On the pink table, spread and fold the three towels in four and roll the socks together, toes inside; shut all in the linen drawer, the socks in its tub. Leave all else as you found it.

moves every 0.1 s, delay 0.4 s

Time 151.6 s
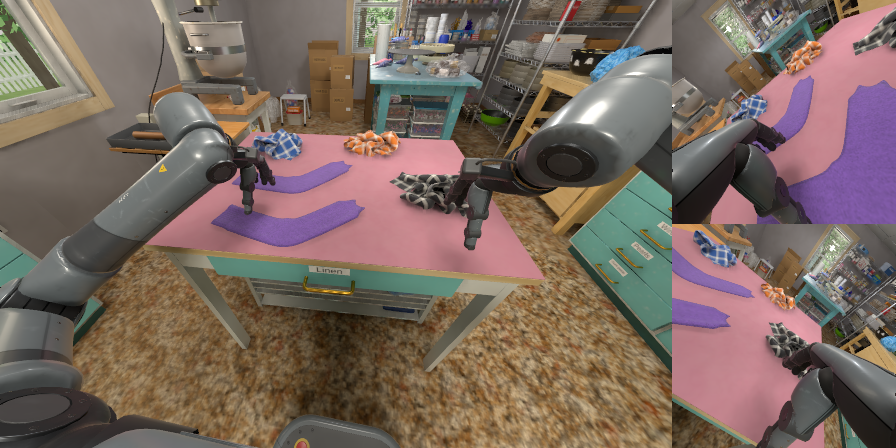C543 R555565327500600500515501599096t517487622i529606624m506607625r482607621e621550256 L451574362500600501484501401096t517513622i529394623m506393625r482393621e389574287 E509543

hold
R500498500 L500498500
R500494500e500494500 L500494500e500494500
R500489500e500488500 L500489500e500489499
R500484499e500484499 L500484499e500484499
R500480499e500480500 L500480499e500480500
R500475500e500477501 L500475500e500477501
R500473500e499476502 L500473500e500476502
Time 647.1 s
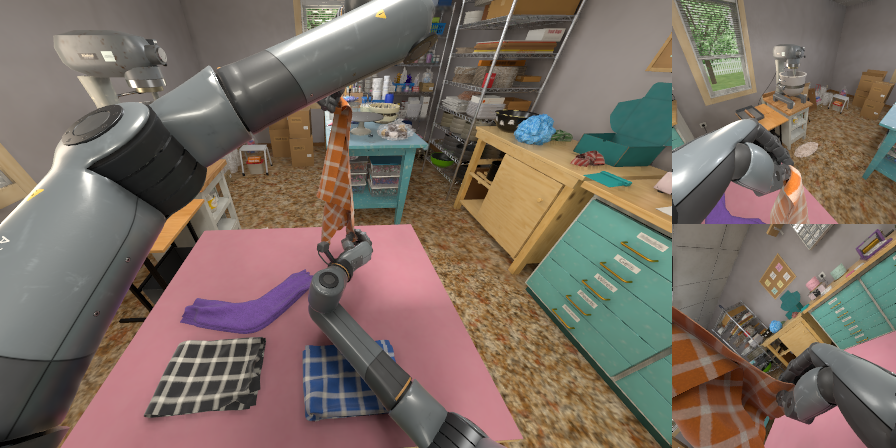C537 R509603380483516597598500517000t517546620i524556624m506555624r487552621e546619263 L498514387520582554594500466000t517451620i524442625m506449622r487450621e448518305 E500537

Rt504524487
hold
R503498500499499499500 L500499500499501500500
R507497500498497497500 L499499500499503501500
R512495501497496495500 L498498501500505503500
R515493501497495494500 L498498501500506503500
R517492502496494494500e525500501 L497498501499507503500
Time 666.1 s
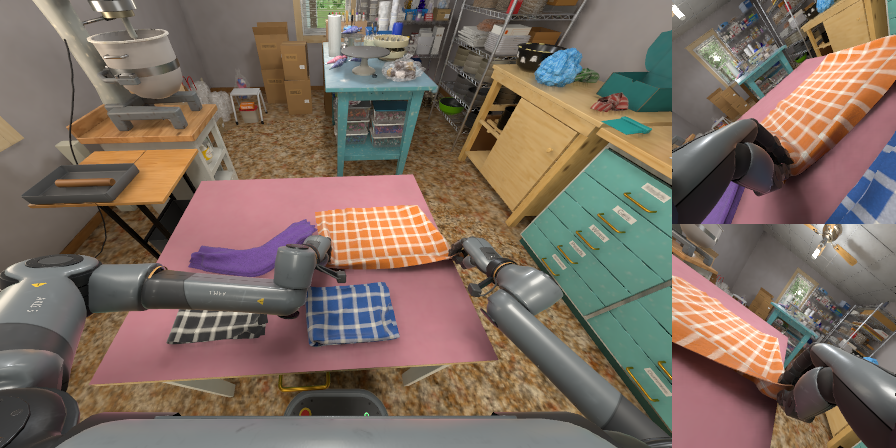C552 R584633342491593537498463593000t516547620i524556624m506556624r487550621e608590215 L489633338506599509483510402000t516450620i524442625m506449623r487450621e394573289 E500552

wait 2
R500496503 L500496503500501500500
R500491507 L499492507
R500486512499500500500 L499487512501502500500
R500483516 L499483515501503499500
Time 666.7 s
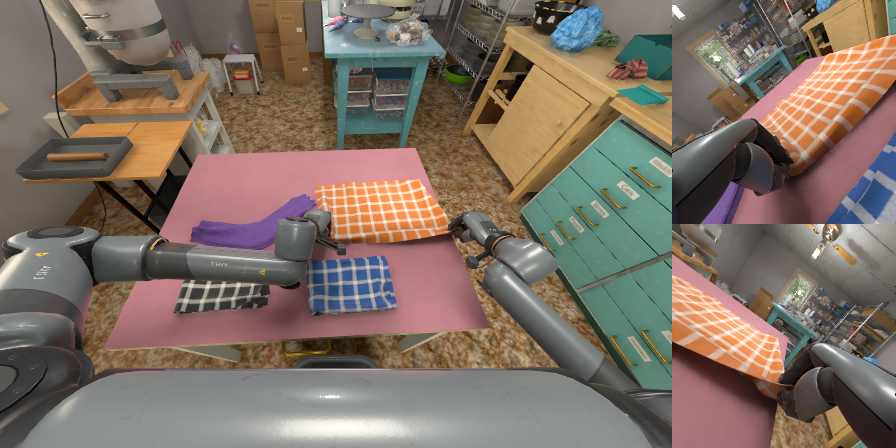C554 R584632343491593537498463593000t516547620i524556624m506556624r487550621e608589215 L489632338506599509483510402000t516450620i524442625m506449623r487450621e394573290 E500554

R500479518498500500500 L499479518501503499500
R500477519 L499478520501503500500
R500476520e512487524 L499477521501502500500e501483506
R500477521499500499500 L499477520502501500500e500482507
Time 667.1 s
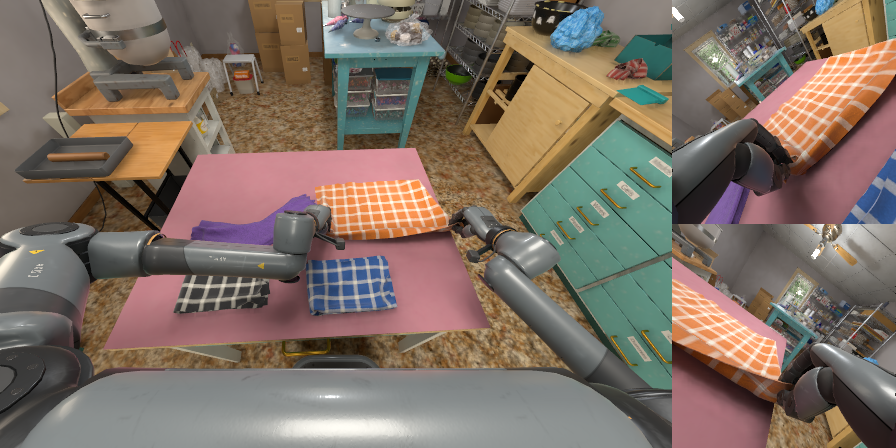C554 R584628347491593536498464593000t516547620i524556624m506556624r487550621e611587221 L489627342506599510481511402000t516450620i524442625m506449623r487450621e394569291 E500554

R500477521 L499477520e501486506
R500477520 L500478520501501499500e502490505
R500476520 L499478520501500499500e502489505
R500477521 L499477520502500500500e503488506
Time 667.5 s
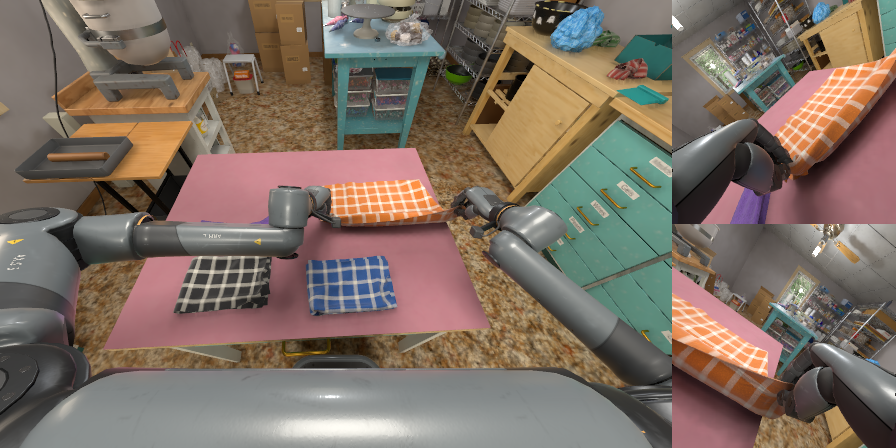C554 R584618355491594534497466594000t516547620i524556624m506556624r487550621e617581231 L489618351507599511477512403000t516450620i524442625m506449623r487450621e393562293 E500554

R500478521 L499478521502500500500e503488506
R499477521 L499478521502500499500
R500477521 L499478521502500499500
R499477520 L499477521502500500500
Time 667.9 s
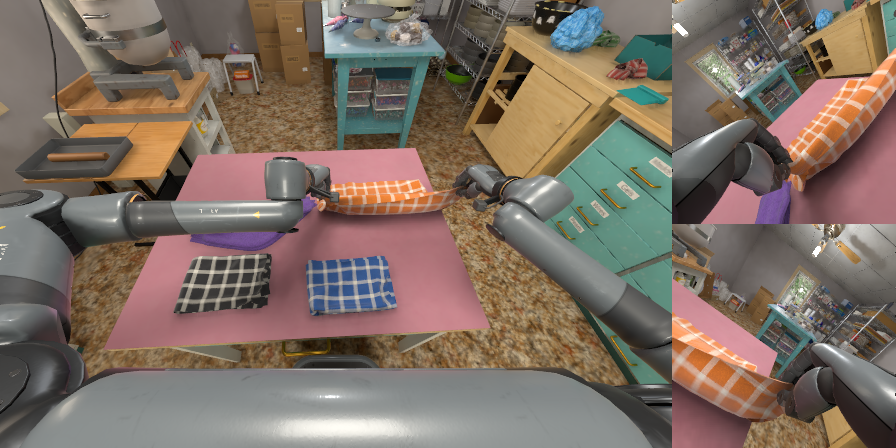C554 R584608364492594533497467594000t516547620i524556624m506556624r487550621e619577242 L488608360508599513477514404000t516450620i524442625m506449623r487450621e395557296 E500554

R499477520501501501500 L499477520502500500500
R500477520 L500478519
R500477520 L500477519502500499500
R500476519 L499476519
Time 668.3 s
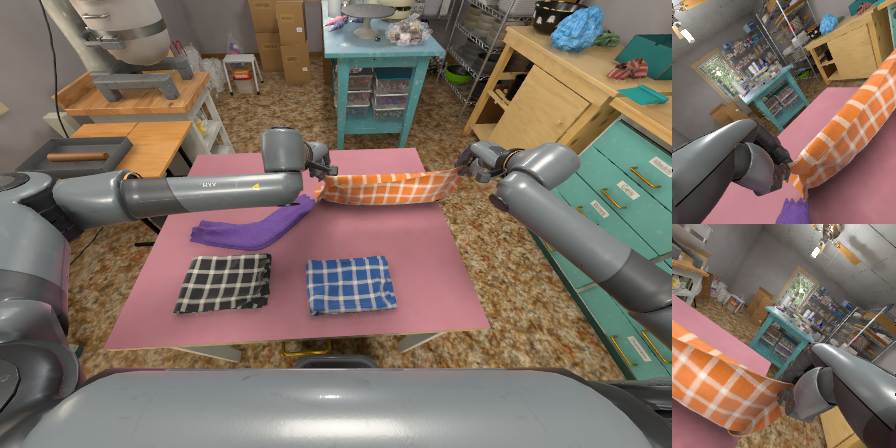C554 R583598374492594533497467594000t516547620i524556624m506556624r487550621e620573252 L488598370509598516477517404000t516450620i524442625m506449623r487450621e396553298 E500554

R499475517 L498475518502500500500
R499474515 L499474516502500500500e506486506
R499473514501500500500 L499474514502500500500e505485505
R500472514 L498473514502499499500
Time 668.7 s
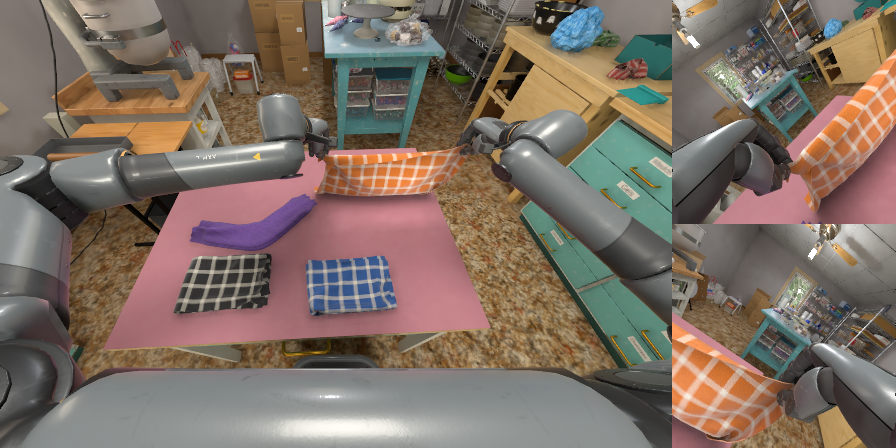C554 R583588383491594533498466594000t516547620i524556624m506556624r487550621e618570261 L488588378509598518477520405000t516450620i524442625m506449623r487450621e399549301 E500554

R499473514501500500500 L499473514502499499500
R499474515502500500500 L499474515502500500500
R499477519 L498477519503500500500
R499482522502500500500 L498482522503500499500
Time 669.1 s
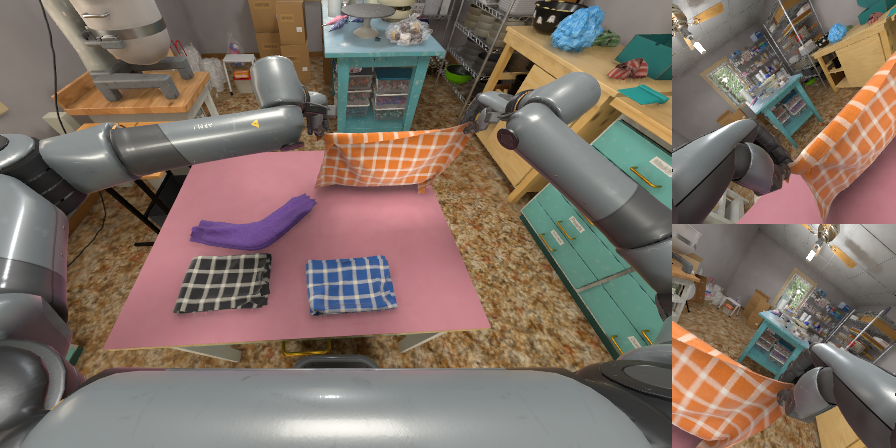C554 R583576389492594534498466594000t516547620i524556624m506556624r487550621e616566269 L488576385509597521477522405000t516450620i524442625m506449623r487450621e401543303 E500554

R499490526502500500500 L498490526503500499500
R499496529502500500500 L498497529503500499500
R499500530502500500500 L499500530504500499500
R499501529 L499500529504500499500
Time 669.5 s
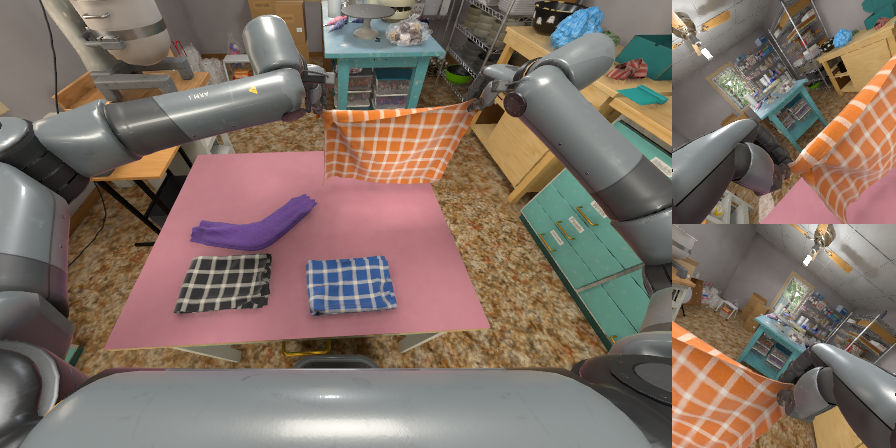C554 R582566397492593536498464593000t516547620i524556624m506556624r487550621e613563278 L487566393510597524478526406000t516450620i524442625m506449623r487450621e405540305 E500554

R499500526502501500500 L498500526503500500500
R499499522 L498500522503500500500
R499500516502500500500 L499500517e509498504
R499500511 L499500511502500499500e505497502
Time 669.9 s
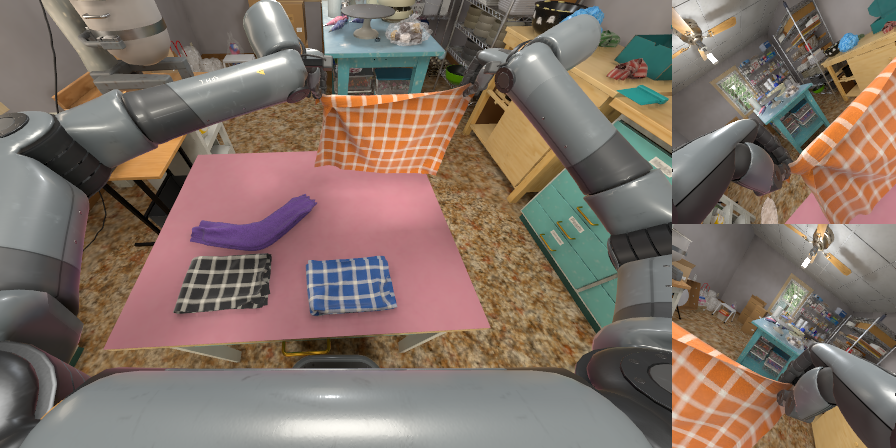C554 R582564410491592538497462592000t516547620i524556624m506556624r487550621e605562289 L487564406511595528478530407000t516450620i524442625m506449623r487450621e411541309 E500554

R500500505 L500500505
R500499501
hold
hold
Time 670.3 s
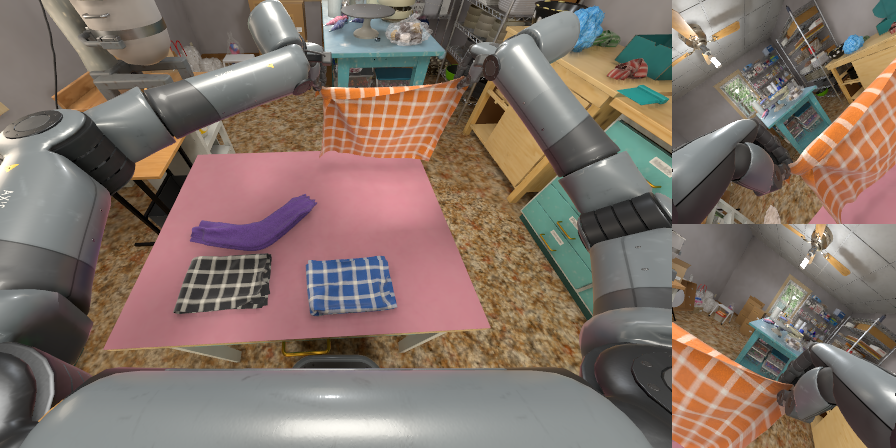C554 R581564419491591540498460592000t516547620i524556624m506556624r487550621e600561295 L486564415512594531478533408000t516450620i524442625m506449623r487450621e416541311 E500554

hold
hold
hold
hold
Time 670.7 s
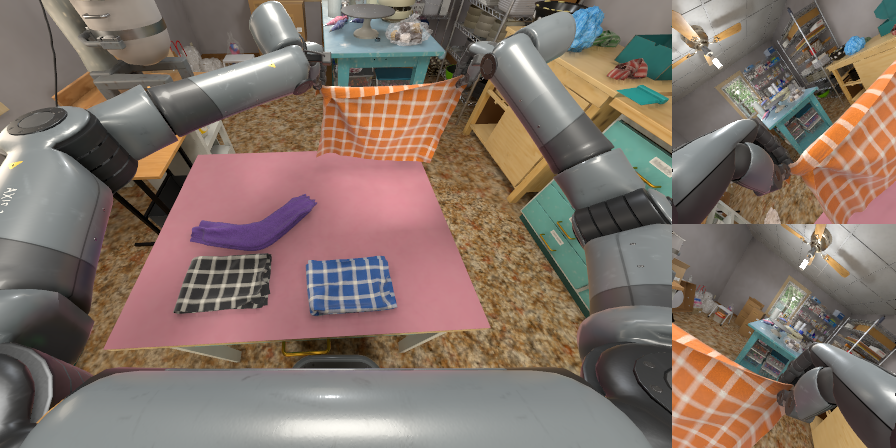C554 R581564420491591540498460592000t516547620i524556624m506556624r487550621e599561295 L486564416512594532479534408000t516450620i524442625m506449623r487450621e416541311 E500554

hold
R501504500 L500503500
R501509499 L500508499
R501514498 L501514498
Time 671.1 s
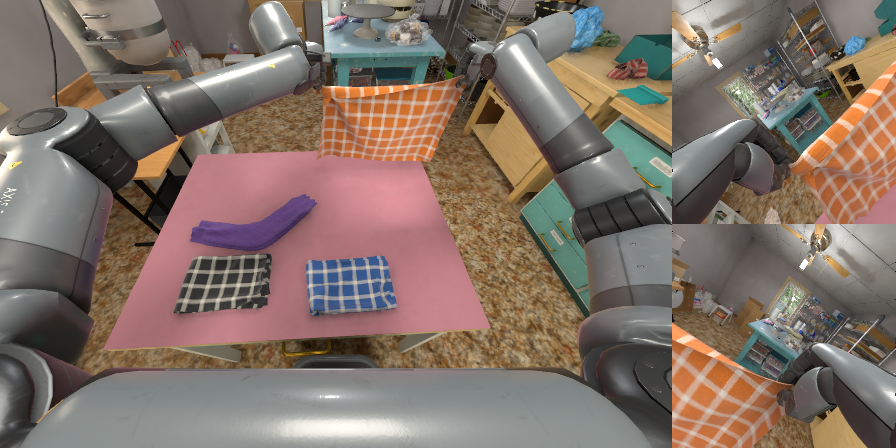C554 R581564420491591540498460592000t516547620i524556624m506556624r487550621e599561295 L486564416512594532479534408000t516450620i524442625m506449623r487450621e416541311 E500554

R501517496 L501518496
R500519492 L501520492
R501519488 L500519488499500500500
R500517484499500500500 L500517484498500501500
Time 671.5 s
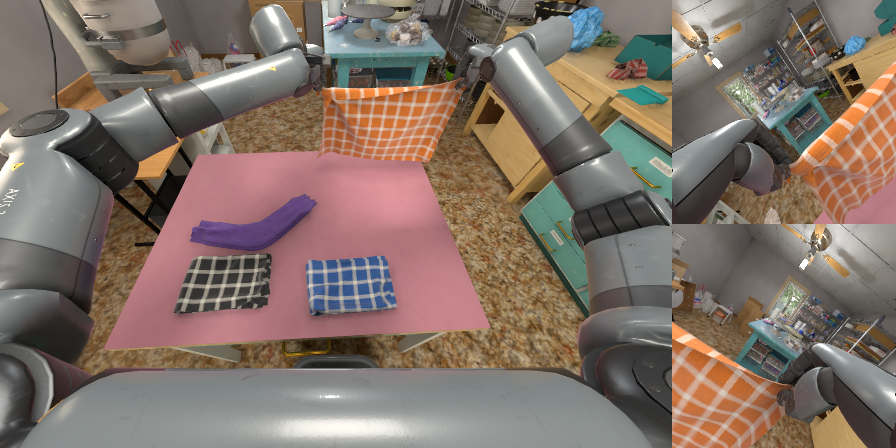C554 R582567420491591540498460592000t516547620i524556624m506556624r487550621e600563294 L486566416512594532479534408000t516450620i524442625m506449623r487450621e415543311 E500554

R500514481e513506483 L500514481498500501500
R500513480 L501513480498500500500
R500514480499500500500 L500514480498500500500
R500514481 L500514481498500500500
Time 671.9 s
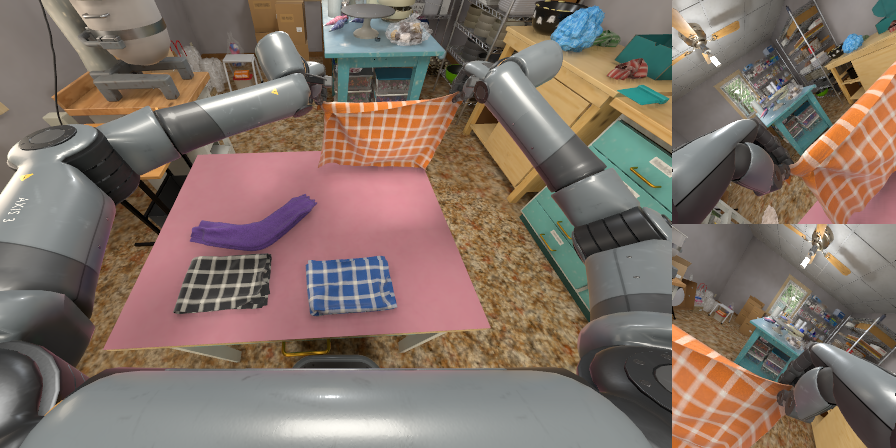C554 R582575416491591540498460592000t516547620i524556624m506556624r487550621e603568289 L487575412512594531479533408000t516450620i524442625m506449623r487450621e412547309 E500554

R500514481498499500500 L500514481497500501500e491500495
R500514481 L500514480497501501500
R500513480498500500500 L500513480497501501500
R500513480 L500513480
